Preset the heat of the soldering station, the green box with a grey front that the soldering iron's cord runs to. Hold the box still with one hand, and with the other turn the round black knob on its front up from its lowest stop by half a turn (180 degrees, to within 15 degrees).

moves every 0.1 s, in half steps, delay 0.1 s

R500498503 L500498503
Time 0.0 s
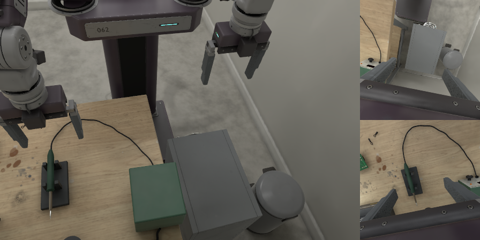C555 R438637332500600500597500526110e434543390 L541617371500600500597500525110e528530431

L497498497498502501500
L492498488494506502493
L484496472487514503500
L472494456483522504494
L465494445478526506500
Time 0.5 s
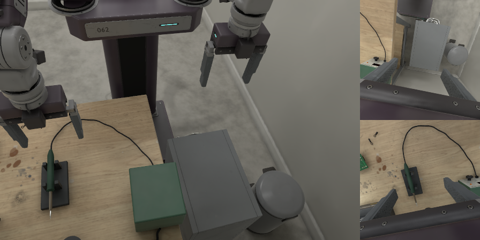C555 R439637332500600500597500526110e434543390 L538617366498600494598503518097e528530431

R500498503500500500495 L463494439475528508494
R505498503497500503500 L462492438474528510500
R517498504494498505488 L463492439474530510494
R533496508489498512500 L463492439475530508500
R550492512486498520486 L463490439475530508494
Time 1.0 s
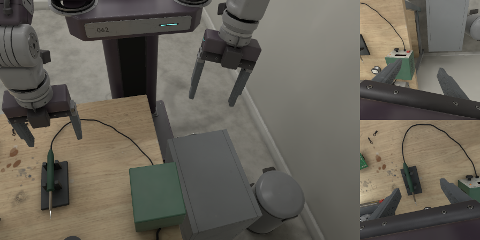C555 R441638333497600497596504526093e435542391 L528616350487596475599511490085e527531428

R563492514481496524500 L462490441474530510500
R567492513480496526486 L462490441474528510494
R568490515478496527500 L462490441474528510500
R568490515478496527486 L460490439473530508497
R568490515478496527500 L460490439473530508500
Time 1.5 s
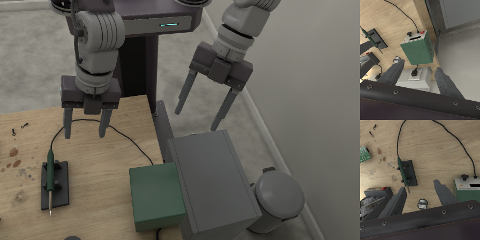C555 R458635336474594479591531526052e450538399 L518614333471587460591513461070e528536422

R567490513480498526495 L459490440474528510500
R569490512480498526500 L460490442474528510500
R567490513480496526500 L460490442474530510500
R563490514480496526500 L463490445475528508500
R557490514482496521500 L466490452478524508500
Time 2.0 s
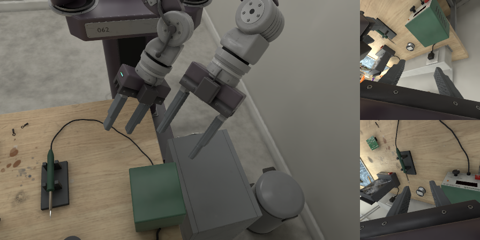C555 R477633339453579460580557520046e468544404 L507611317453574452576507435070e529545412

R547492512485498519500 L470490460481520506500
R536494508489498515500 L475492469484516506500
R525496507492498509500 L482494479488512505500
R517496504494498505500 L488496486493508504500
hold
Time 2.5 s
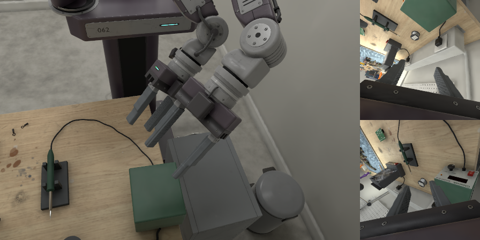C555 R488632341444567451570570515046e480554407 L501610307442565451564501424070e531558404

R500498503498500501500
L497498503
hold
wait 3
R496498501 L495496504
hold
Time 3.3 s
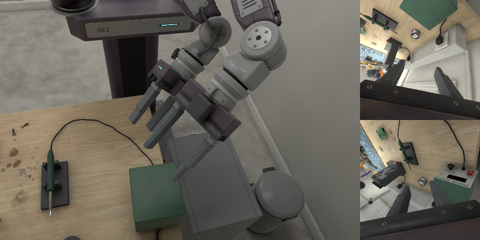C555 R488631341443566450569571514046e481555407 L501610307441564451564500423070e531559403

R497496503
hold
hold
R497500503 L500500503
R497506503e502512499 L500506503e500510500
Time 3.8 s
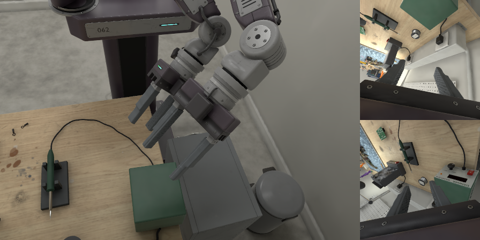C555 R488631341443566450570571514046e481555408 L500610307441564451564500423070e531559403

R498518501e502524499 L497518503e500522500
R498530501e502536499 L497530503e500534500
R498540501e502544499 L497540503e502542499
R498550501e503550497 L500550503e502546499
R498552501e503550497 L500552503e500546497
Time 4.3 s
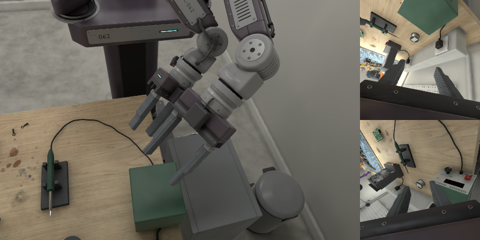C555 R488639341443566450569571514046e481562407 L500618307441564451564500423070e531565403

R497542503e502544499 L497542503e500544497
R497536503e500542500 L497536503e500542500
R497536503500500500500e500542500 L497536503e500544500
R498540501e502544499 L500540503e502544499
R498540501e502544499 L500540503e502542499
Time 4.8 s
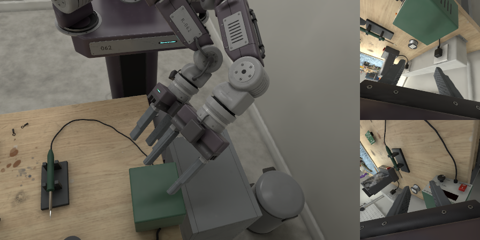C555 R488651342443566450569571514046e481573407 L500630307441564451564500423070e531577403

R498536501e500540500 L498536501e500542500
R498536501e500540500 L497536503e499542498
R497538503e500542500 L497538503e500542500
R497540503e502542499 L497540503e500544500
R498536501e500542500 L498536501e500542500
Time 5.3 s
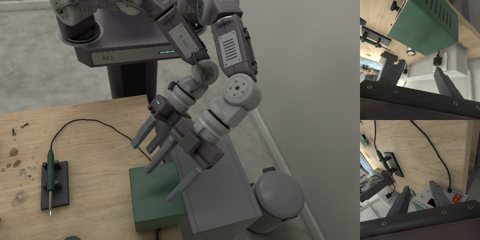C555 R488662342443565450569571514046e481584407 L500641307441564451564500423070e531587403

R498536501e500542500 L500536503e500542500
R498534501e500540500 L500534503e500542500
R498528501e498536501 L497528503e500540500
R498514501e498524501 L497514503e500528500
hold
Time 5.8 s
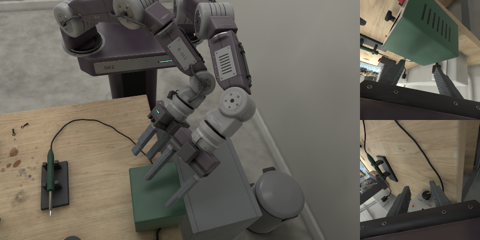C555 R488671341443566450569571514046e481595407 L500650307441564451564501423070e531598403

hold
hold
hold
hold
R499504496500500500489 L498506501499500498500
R499508490 L500512500
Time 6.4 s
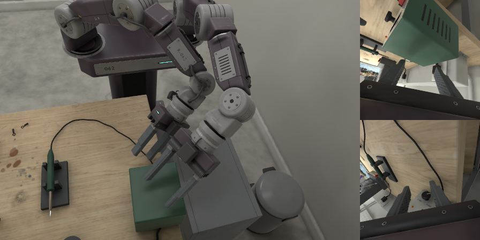C555 R488671341443566450569571514046e481596407 L500650307441564451564500423070e531599403

R500512482 L500520500
R500514473 L500524500
R501514470 L498524501
R499510472 L498518501
R497508476 L497510503
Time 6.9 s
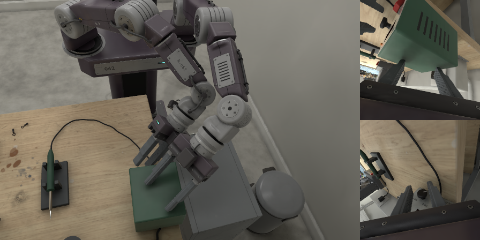C555 R489675335443566451569571514035e482601404 L501655307441564451564500423070e531601403

R499506480 L498512504
R498504486 L498512501
R499502490
hold
hold
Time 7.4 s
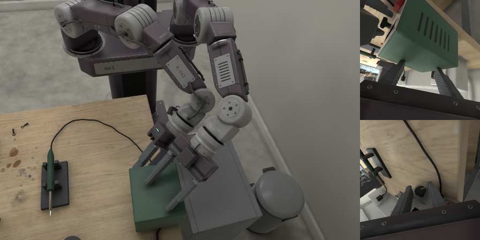C555 R489676331443566450569571514035e482605401 L501655307441563450564500423070e531601402

hold
R498500501500500500465
hold
hold
hold
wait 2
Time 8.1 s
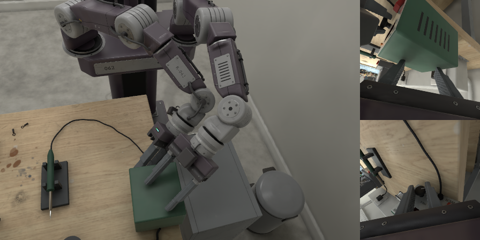C555 R488676331443565450569571514025e482606401 L501655307441563450564500423070e531601402

R498500501504500489500
R498500501504500478500
R498500501506500471500
R498498501508500467500
R498500501508500464500
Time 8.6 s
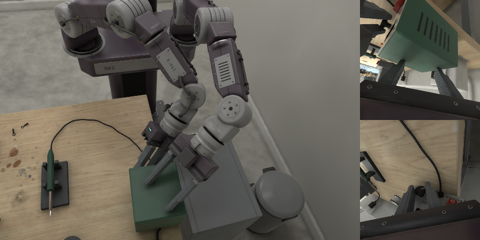C555 R489676331456576453581557516025e477598401 L501655307441563450564500423070e531601402

R497498500508500464500
R497498500507502465500
R497500500507502465500
R498500501507502465500
R498500501508502464500
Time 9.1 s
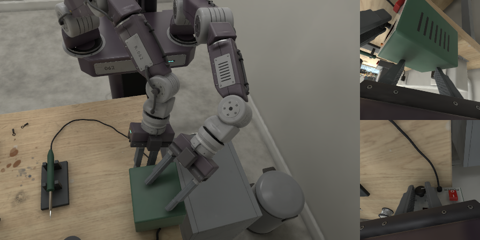C555 R489677331486590459595524520025e465585401 L501655307440563450564500423070e531601402

R498500501508502464500
R497500503507502465500
R497500503507504465500
R497500503508504467500
R496500501508504467500
